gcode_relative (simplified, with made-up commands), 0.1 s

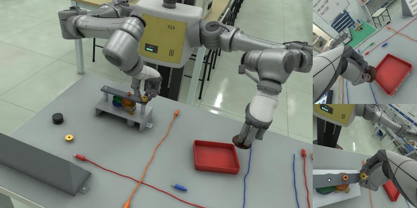R 595 65 123, 0 0 -100, -77 63 0, 17, tips 16 33 134, 26 65 136, 7 67 135, -11 44 69. L 673 403 128, 0 0 -100, -100 10 0, 9, tips 16 -36 134, 26 -63 136, 7 -61 136, -11 -46 63. Camera 1286 244 648, -78 -15 -61, -27 96 11

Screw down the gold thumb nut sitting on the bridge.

T1 G91 G1 X0.0 Y0.0 Z0.0 A0.0 B0.0 C-9.5 S1.6
T1 M100 (thumb) 0.4 3.0 -0.3
T1 M100 (index) 0.2 -1.2 -0.2
T1 M100 (middle) -0.9 -0.9 -0.9
T1 M100 (ring) 0.0 0.1 -1.7
T2 G91 G1 X0.0 Y0.0 Z0.0 A0.0 B0.0 C0.0 S0.0
